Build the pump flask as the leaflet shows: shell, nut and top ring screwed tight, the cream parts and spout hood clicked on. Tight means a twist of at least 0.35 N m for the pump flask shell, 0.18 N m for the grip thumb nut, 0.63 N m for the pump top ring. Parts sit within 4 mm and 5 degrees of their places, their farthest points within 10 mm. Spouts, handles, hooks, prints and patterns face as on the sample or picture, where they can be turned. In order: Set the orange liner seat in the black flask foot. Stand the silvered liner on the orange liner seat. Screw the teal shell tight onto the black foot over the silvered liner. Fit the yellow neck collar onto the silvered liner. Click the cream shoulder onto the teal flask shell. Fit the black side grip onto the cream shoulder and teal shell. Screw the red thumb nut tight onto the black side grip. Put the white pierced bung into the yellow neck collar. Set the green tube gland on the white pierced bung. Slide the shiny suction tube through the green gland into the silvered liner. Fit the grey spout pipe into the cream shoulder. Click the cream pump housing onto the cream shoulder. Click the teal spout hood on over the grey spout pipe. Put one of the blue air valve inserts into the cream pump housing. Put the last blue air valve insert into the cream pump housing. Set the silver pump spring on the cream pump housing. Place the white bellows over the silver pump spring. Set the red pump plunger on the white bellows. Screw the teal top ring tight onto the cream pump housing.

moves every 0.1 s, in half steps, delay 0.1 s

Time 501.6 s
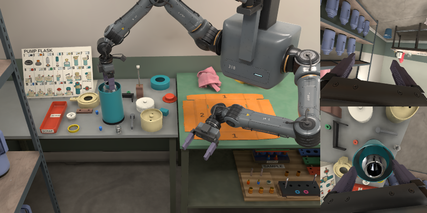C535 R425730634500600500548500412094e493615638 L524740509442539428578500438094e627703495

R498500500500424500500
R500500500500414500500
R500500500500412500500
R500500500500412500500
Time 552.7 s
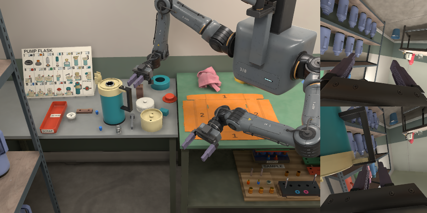C535 R455721622448518417585500447027e503637681 L523740509433539436569500428094e623703481

R500476500
R500490500
hold
hold
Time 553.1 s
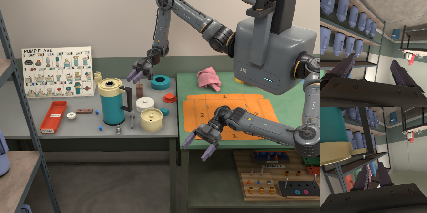C535 R455718622448518416585500447027e504634680 L523740509433539436569500428094e623703481

B501499499
B506495489
B513488473
B519482460
R492496503500500502500 B521480458
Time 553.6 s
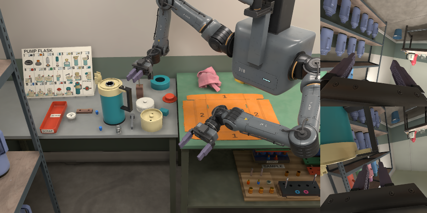C535 R452718630444518419582500443027e502634688 L513740514430539440565500424094e607703481

B516485468
B507493485
hold
hold
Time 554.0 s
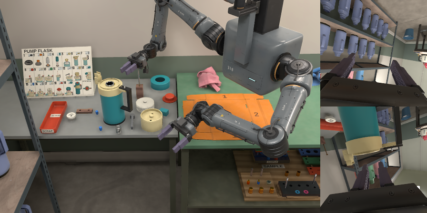C535 R445718644437517424577500436027e501635696 L497739523426539446559500419094e593703482

hold
hold
hold
hold
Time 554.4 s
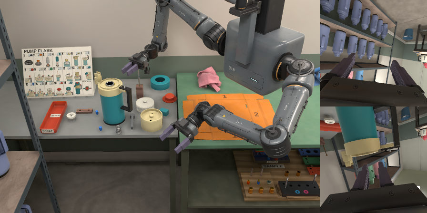C535 R445718644437517424577500436027e502635695 L498740523426539446559500419094e594703482

hold
hold
hold
R494492503508498499520
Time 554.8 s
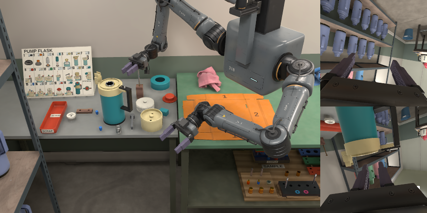C535 R446718644437517424577500436027e502635695 L498740523426539446559500419094e594703482

R487486510517498496500
R467490522525496493500
R452498532533492490500
R443516539542490487500
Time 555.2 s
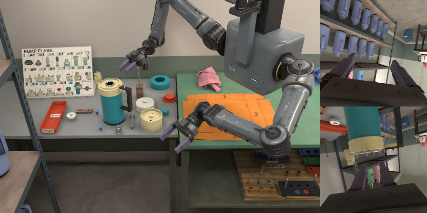C535 R440716647441531426579507439047e503625685 L498740523426539446559500419094e594703482

R442540541548488486500
R458564533548484484500
R475584525549482482500
R486596518547482482500
